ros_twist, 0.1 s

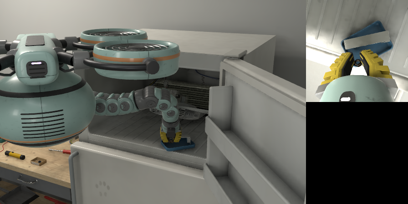R 142 -492 51, 41 -17 -89, -33 -94 2, 15. Camera -1150 -20 648, 91 -28 -30, -29 -96 -1

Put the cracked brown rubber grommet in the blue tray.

twist: {linear: {x: 0.019, y: 0.002, z: -0.032}, angular: {x: 0.02, y: -0.03, z: 0.02}}
gripper: {position: 0.011}
